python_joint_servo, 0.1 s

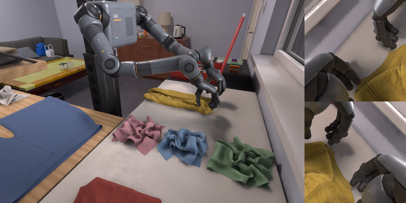R joints 36 18 -27 75 31 -62 3, 691 -104 809, 0 0 -100, 88 47 0, 36, tips 17 20 124, 26 73 124, 6 73 124, -15 74 121. L joints 46 22 -48 73 28 -60 38, 691 39 813, -3 -2 -100, -97 25 2, 36, tips 17 -21 123, 26 -73 125, 6 -73 125, -15 -73 121. Torso joints 639. Base. Camera 840 -844 1199, -46 75 -47, 85 52 0
right.servo_j([0.633, 0.311, -0.473, 1.306, 0.538, -1.077, 0.050])
right.gripper.move(0.036)
right.move_thumb(0.017, 0.020, 0.124)
right.move_index(0.026, 0.073, 0.124)
right.move_middle(0.006, 0.073, 0.124)
right.move_ring(-0.015, 0.074, 0.121)
left.servo_j([0.795, 0.375, -0.842, 1.277, 0.486, -1.039, 0.662])
left.gripper.move(0.036)
left.move_thumb(0.017, -0.021, 0.123)
left.move_index(0.026, -0.073, 0.125)
left.move_middle(0.006, -0.073, 0.125)
left.move_ring(-0.015, -0.073, 0.121)
torso.move(0.639)
base.move(0.000, 0.000, 0.000)

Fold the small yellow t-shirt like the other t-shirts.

right.servo_j([0.618, 0.346, -0.458, 1.329, 0.665, -1.051, -0.110])
right.gripper.move(0.040)
right.move_thumb(0.017, 0.018, 0.123)
right.move_index(0.026, 0.075, 0.124)
right.move_middle(0.006, 0.076, 0.124)
right.move_ring(-0.015, 0.075, 0.121)
left.servo_j([0.766, 0.417, -0.840, 1.324, 0.529, -0.963, 0.558])
left.gripper.move(0.039)
left.move_thumb(0.017, -0.019, 0.123)
left.move_index(0.026, -0.075, 0.124)
left.move_middle(0.006, -0.075, 0.124)
left.move_ring(-0.015, -0.075, 0.121)
